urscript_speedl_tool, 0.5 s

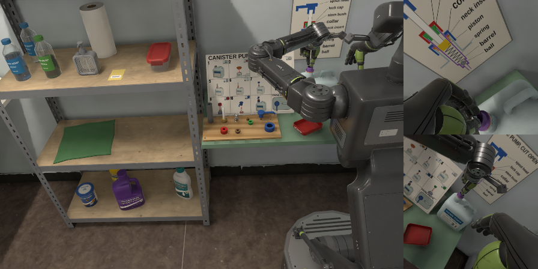R 514 663 1096, 0 100 0, -4 0 100, 96, tips 15 -12 123, 21 106 124, 4 106 125, -13 107 122, -28 104 102. L 442 786 1382, 0 100 0, -3 0 -100, 4, tips 16 -37 124, 24 -56 125, 6 -56 125, -10 -43 57, -21 -42 52. Base. Camera 1742, -6 65 76, 100 9 0

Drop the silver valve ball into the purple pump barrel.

speedl(in_tool([0.000, 0.000, 0.000, 0.00, 0.00, 0.00]), a=5) # right
rq_move(0) # right
set_thumb([0.000, 0.000, 0.000]) # right
set_index([0.000, 0.000, 0.000]) # right
set_middle([0.000, 0.000, 0.000]) # right
set_ring([0.000, 0.000, 0.000]) # right
set_little([0.000, 0.000, 0.000]) # right
speedl(in_tool([0.001, 0.000, 0.002, 0.00, 0.00, 0.00]), a=5) # left
rq_move(191) # left
set_thumb([0.001, 0.029, 0.003]) # left
set_index([0.002, -0.026, 0.002]) # left
set_middle([0.000, -0.028, 0.003]) # left
set_ring([0.000, 0.002, 0.006]) # left
set_little([0.000, 0.003, 0.005]) # left
set_base([0.000, 0.000, 0.000])
